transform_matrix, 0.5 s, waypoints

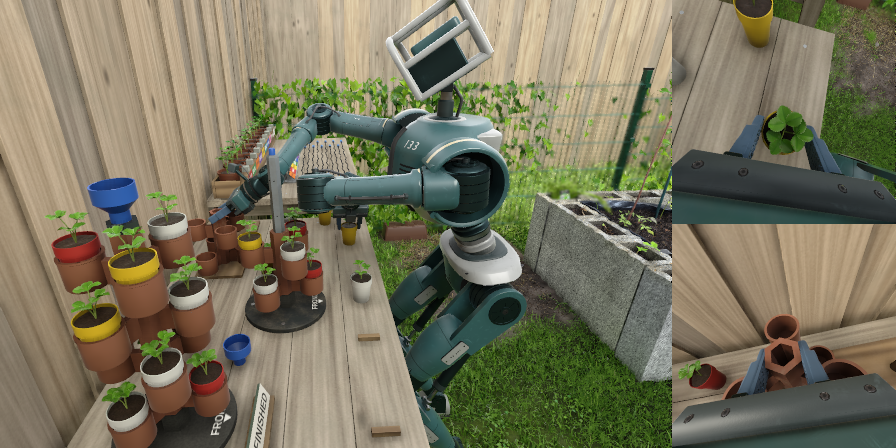R 656 -124 165, 84 -1 -54, -1 -100 0, 40. L 249 -229 68, 0 -50 -86, -100 0 0, 55. Base. Camera 341 955 611, -4 -91 -41, -100 5 -2
right matrix: 0.542 -0.012 0.840 0.656 -0.006 -1.000 -0.010 -0.124 0.840 0.000 -0.542 0.165; gripper: 0.040
left matrix: -0.004 -1.000 -0.003 0.249 -0.864 0.005 -0.503 -0.229 0.503 0.001 -0.864 0.068; gripper: 0.055
base: 0.000 0.000 0.000

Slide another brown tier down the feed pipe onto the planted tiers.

right matrix: 0.546 -0.003 0.838 0.656 0.005 -1.000 -0.006 -0.124 0.838 0.007 -0.546 0.167; gripper: 0.030
left matrix: -0.011 -1.000 -0.008 0.253 -0.865 0.013 -0.501 -0.204 0.502 0.002 -0.865 0.129; gripper: 0.053
